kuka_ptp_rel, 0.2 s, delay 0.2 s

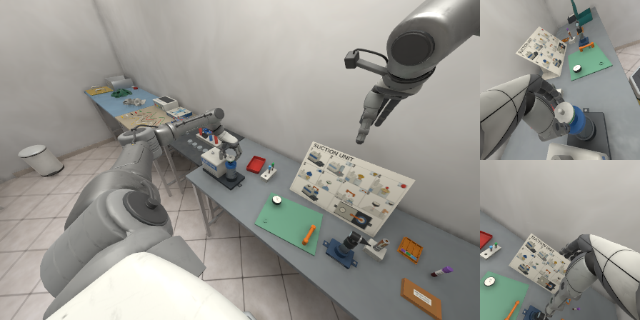R joints 103 34 -61 85 -110 96 -110, 617 55 531, 0 0 -100, 100 0 0, 104, tips 9 -10 133, 25 112 135, 7 113 135, -11 113 131. L joints 33 71 -30 75 110 -71 -62, 603 537 183, -3 -2 -100, -49 87 0, 40, tips 14 -22 134, 24 -79 135, 6 -77 135, -11 -47 60. Torso joints 885. Base. Camera 120 57 743, 58 49 -65, 65 -76 0

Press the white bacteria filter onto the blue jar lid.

R: PTP_REL {A1 0.02, A2 -0.15, A3 -0.04, A4 -0.28, A5 -0.03, A6 -0.05, A7 -0.14}
L: PTP_REL {A1 0.08, A2 -0.69, A3 -0.11, A4 -1.09, A5 -0.24, A6 -0.06, A7 -0.76}
L: GRIP(24.9)
L: SET_thumb({thumb_x 1.9, thumb_y -0.6, thumb_z -0.1})
L: SET_index({index_x 0.5, index_y -1.9, index_z 1.7})
